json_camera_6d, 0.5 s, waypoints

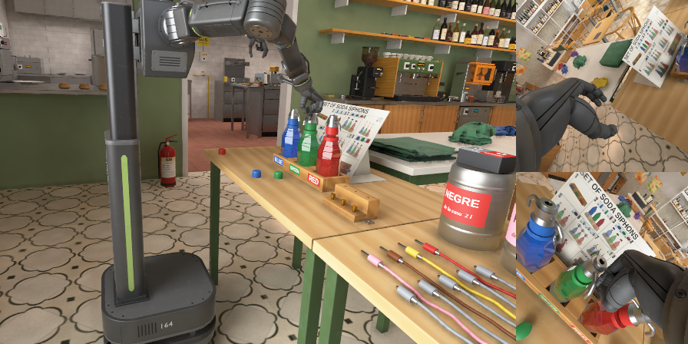R 186 -197 1240, -4 96 28, 84 -12 54, 0, tips 17 37 67, 14 43 105, 5 36 62, -9 34 56, -19 32 50. L -2 -571 1682, -5 96 27, -100 -6 3, 44, tips 13 -11 104, 20 -68 106, 6 -67 105, -9 -34 56, -18 -33 50. Base. Camera 1123, 5 -96 -28
{"right": {"position": [0.186, -0.197, 1.240], "rotation": [-0.549, -0.257, 0.796, 0.835, -0.119, 0.537], "gripper": 0.000, "thumb": [0.017, 0.037, 0.067], "index": [0.014, 0.043, 0.105], "middle": [0.005, 0.036, 0.062], "ring": [-0.009, 0.034, 0.056], "little": [-0.019, 0.032, 0.050]}, "left": {"position": [-0.002, -0.571, 1.682], "rotation": [-0.048, 0.269, -0.962, -0.998, -0.060, 0.033], "gripper": 0.044, "thumb": [0.013, -0.011, 0.104], "index": [0.020, -0.068, 0.106], "middle": [0.006, -0.067, 0.105], "ring": [-0.009, -0.034, 0.056], "little": [-0.018, -0.033, 0.050]}, "base": [0.000, 0.000, 0.000]}

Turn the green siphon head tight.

{"right": {"position": [0.183, -0.213, 1.302], "rotation": [-0.550, -0.258, 0.795, 0.834, -0.115, 0.540], "gripper": 0.000, "thumb": [0.018, 0.037, 0.068], "index": [0.014, 0.038, 0.104], "middle": [0.005, 0.036, 0.062], "ring": [-0.008, 0.034, 0.056], "little": [-0.019, 0.033, 0.050]}, "left": {"position": [-0.002, -0.571, 1.683], "rotation": [-0.047, 0.270, -0.962, -0.998, -0.059, 0.033], "gripper": 0.044, "thumb": [0.013, -0.010, 0.104], "index": [0.020, -0.068, 0.106], "middle": [0.005, -0.068, 0.105], "ring": [-0.009, -0.034, 0.055], "little": [-0.018, -0.033, 0.049]}, "base": [0.000, 0.000, 0.000]}
